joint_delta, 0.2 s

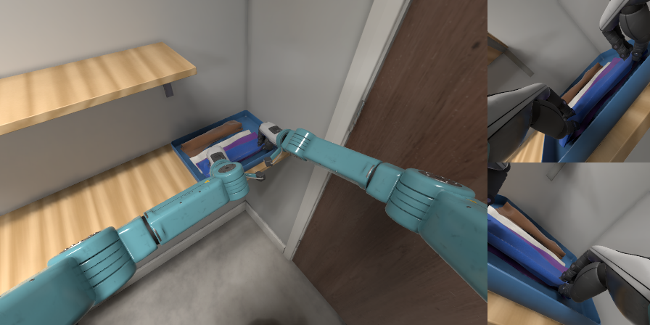R joints 61 23 -71 57 22 -21 44, 701 -140 33, 38 12 -92, 87 28 40, 0, tips 14 36 124, 24 47 124, 4 48 125. L joints 51 -1 -67 65 -20 -77 84, 612 22 32, 37 13 -92, -87 -28 -39, 0, tips 16 -37 124, 22 -48 125, 4 -48 124. Torso joints 328. Base. Camera 140 -9 563, 67 -8 -74, -12 -99 0

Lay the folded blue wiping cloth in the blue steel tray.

R508501488498521497493501t503516494i495492496m500498498 L500501502501504501498501t501485494i498510495m500500499 B500500500
